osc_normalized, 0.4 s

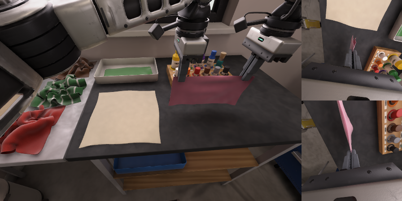R 402 -347 150, 0 3 -100, 99 -11 0, 2. L 422 -148 151, 0 -1 -100, 99 -11 0, 3. Base. Head -8 45. Camera 121 -11 367, 70 -10 -71, -14 -99 0

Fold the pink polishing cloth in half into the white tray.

[0.000, 0.000, 0.000, 0.000, 0.000, 0.000, 0.94, 0.000, 0.000, 0.000, 0.000, 0.000, 0.000, 0.94, 0.000, 0.000, 0.000, 0.000, 0.000]
